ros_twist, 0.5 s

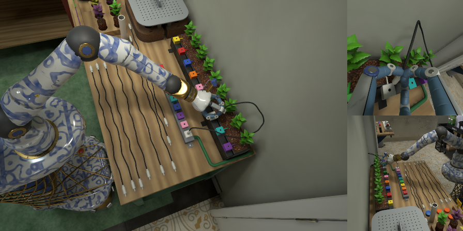R 778 -140 141, 75 -54 -38, -56 -82 5, 0, tips 0 -11 133, 2 0 132, -8 4 132. Base. Camera 379 -404 929, 23 36 -90, 93 -35 9

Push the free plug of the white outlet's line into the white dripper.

twist: {linear: {x: -0.022, y: 0.012, z: -0.012}, angular: {x: 0.08, y: -0.04, z: -0.02}}
gripper: {position: 0.000}
thumb: {thumb_x: 0.000, thumb_y: 0.000, thumb_z: 0.000}
index: {index_x: 0.000, index_y: 0.000, index_z: 0.000}
middle: {middle_x: 0.000, middle_y: 0.000, middle_z: 0.000}
cmd_vel: {linear: {x: 0.000, y: 0.000}, angular: {z: 0.000}}
